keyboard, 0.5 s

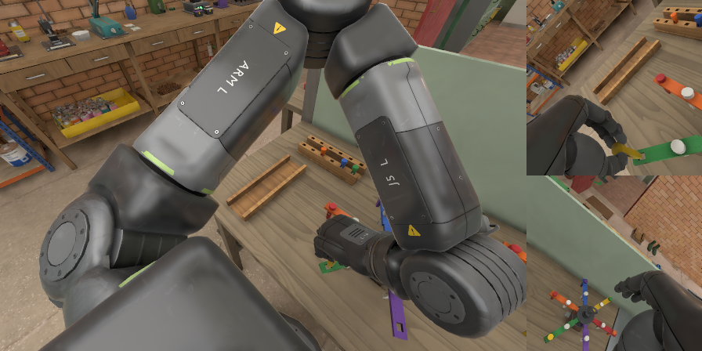R 493 79 12, 0 100 0, 71 0 71, 96, tips 15 -12 123, 21 106 124, 4 106 125, -13 107 122, -28 104 102. L 134 405 154, 0 100 0, 52 0 -86, 9, tips 15 -34 124, 24 -56 125, 6 -60 126, -10 -43 56, -22 -42 51. Base. Head 45 48. Camera 588, -1 75 66, 100 2 0

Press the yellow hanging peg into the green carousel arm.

L> d1 f13 w3 k1 e1 j1 x9
